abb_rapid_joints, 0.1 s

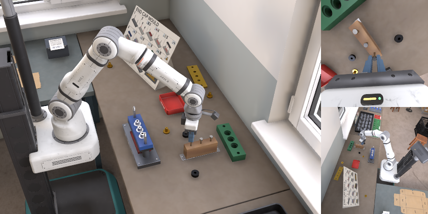R joints 31 29 96 0 55 -2, 531 -282 850, 0 1 -100, -49 -87 -1, 12. Torso joints 353. Base. Camera 69 -1370 2015, 22 73 -65, 96 -29 0
MoveAbsJ [31.0,28.9,96.3,0.4,55.4,-2.1], vmax, fine, tool0;
g_MoveTo 12.4;
Set_torso [353.2];
Set_base [0.0,0.0,0.0];

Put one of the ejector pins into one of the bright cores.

MoveAbsJ [31.0,25.9,93.5,0.4,61.0,-1.6], vmax, fine, tool0;
g_MoveTo 0.2;
Set_base [0.1,0.0,0.0];
